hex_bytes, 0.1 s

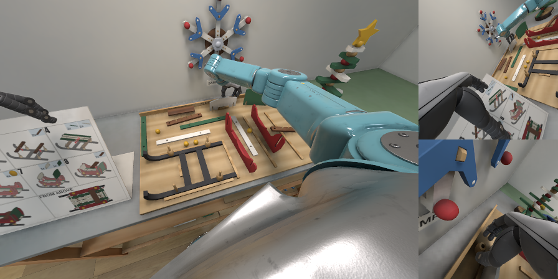R 106 446 637, -5 99 15, 95 0 32, 38, tips 15 20 124, 24 73 126, 6 73 125. L -356 207 162, 1 100 0, -18 0 -98, 96, tips 15 12 123, 21 -106 124, 4 -106 125. Base. Head -35 52. Camera 502, 0 79 62, 100 0 0

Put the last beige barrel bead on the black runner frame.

7F4800845800800800A738098257FF8007CC8008007D9801800800800800800800000800800800800800800800800800800800800800800
